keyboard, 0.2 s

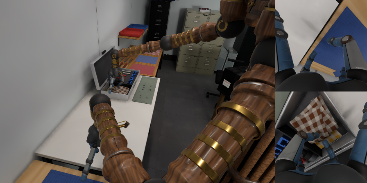R -152 744 1277, 0 100 0, -98 0 21, 23, tips 0 -21 179, 145 0 158, 0 21 179, -142 0 161. L -119 665 509, 0 100 -1, 92 -1 -38, 59, tips 0 40 179, 144 0 160, 0 -39 179, -146 0 158. Base. Camera 1640, 3 53 85, 100 -6 0

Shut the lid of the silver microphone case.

R> a3 x1 ring -3 0 -2 L> x1
